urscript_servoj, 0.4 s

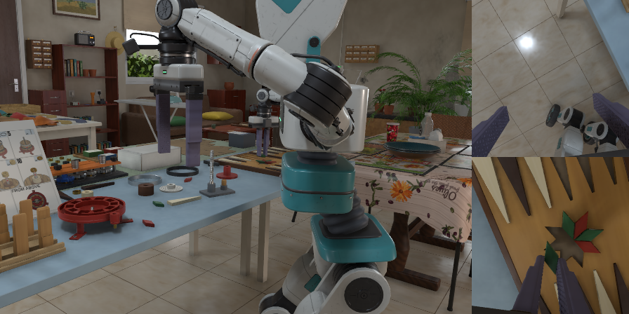R joints 77 118 -82 93 96 -86 38, 194 -667 70, 1 0 -100, -89 -47 -1, 19. L joints 144 74 -113 101 -69 116 -117, 360 420 271, 0 0 -100, 56 -83 0, 128. Torso joints 290. Base. Camera 201 1207 427, 6 -98 -20, -100 -6 3
servoj([1.3408, 2.0510, -1.4239, 1.6163, 1.6799, -1.5040, 0.6564]) # right
rq_move(216) # right
servoj([2.5192, 1.2881, -1.9789, 1.7664, -1.2092, 2.0169, -2.0339]) # left
rq_move(0) # left
set_torso([0.290])
set_base([0.000, 0.000, 0.0000])

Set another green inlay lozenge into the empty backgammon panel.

servoj([1.3428, 2.1156, -1.5205, 1.5661, 1.6879, -1.4307, 0.4425]) # right
rq_move(236) # right
servoj([2.5191, 1.2883, -1.9791, 1.7668, -1.2101, 2.0166, -2.0342]) # left
set_base([0.000, 0.000, 0.0003])
